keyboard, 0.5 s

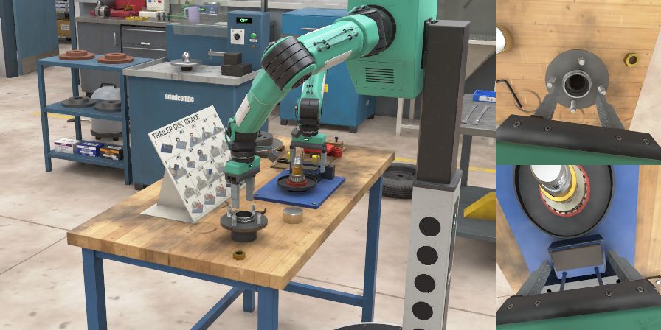R 212 750 2330, 0 100 1, -91 -1 41, 99. L -12 696 1851, 0 100 0, -54 0 -84, 61. Base. Camera 806, 0 30 95, 100 0 0

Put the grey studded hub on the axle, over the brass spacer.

R> r19 w1 x1 L> d4 f18 w1 q1
